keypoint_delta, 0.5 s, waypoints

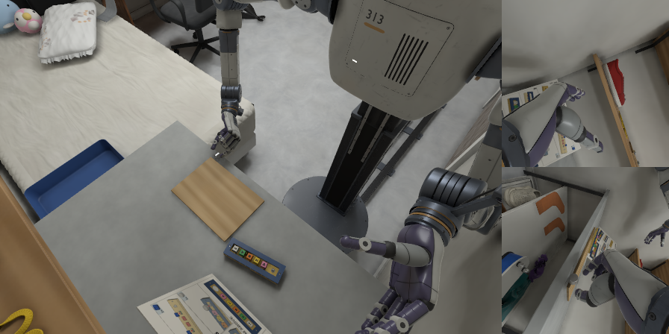R -145 828 592, -65 42 -63, 70 0 -72, 19, tips 15 23 125, 15 71 126, 6 43 74, -10 40 66, -22 39 59. L 127 385 55, -97 -14 -18, -14 -26 95, 96, tips 15 12 123, 21 -106 124, 4 -106 125, -13 -107 122, -28 -104 102. Base. Camera 1642, -3 85 53, 100 3 0

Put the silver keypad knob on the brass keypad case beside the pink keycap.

R499521499t500500500i500500500m500500500r500500500l501500500 B500500500
